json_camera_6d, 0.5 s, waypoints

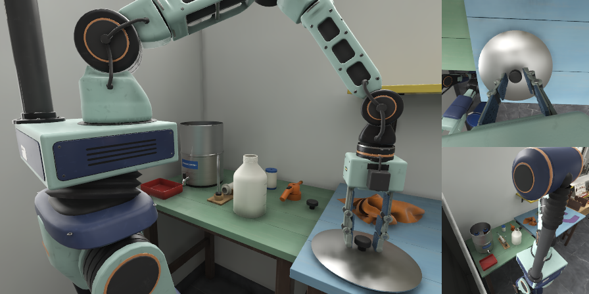R 309 197 508, 1 98 21, 95 6 -30, 43. Base. Camera 388, -1 -98 -20
{"arm": {"position": [0.309, 0.197, 0.508], "rotation": [0.308, -0.200, 0.930, 0.951, 0.059, -0.302], "gripper": 0.043}, "base": [0.000, 0.000, 0.000]}

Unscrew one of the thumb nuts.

{"arm": {"position": [0.308, 0.180, 0.505], "rotation": [0.308, -0.200, 0.930, 0.951, 0.058, -0.302], "gripper": 0.048}, "base": [0.000, 0.000, 0.000]}
